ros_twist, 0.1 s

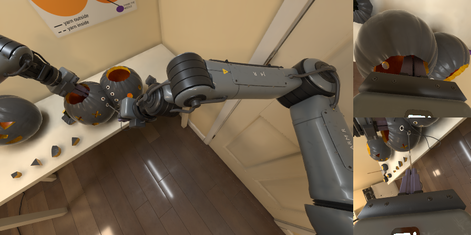R 464 106 233, 33 64 -69, 0 -74 -68, 2. L 679 283 145, 13 -33 -94, 55 -76 34, 7. Base. Camera 221 -15 632, 45 -11 -89, -24 -97 0

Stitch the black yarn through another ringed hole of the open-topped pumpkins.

right_twist: {linear: {x: -0.092, y: -0.105, z: 0.138}, angular: {x: -0.60, y: 0.09, z: 0.53}}
right_gripper: {position: 0.000}
left_twist: {linear: {x: 0.000, y: 0.000, z: 0.000}, angular: {x: 0.00, y: 0.00, z: 0.00}}
left_gripper: {position: 0.009}
cmd_vel: {linear: {x: 0.000, y: 0.000}, angular: {z: 0.00}}
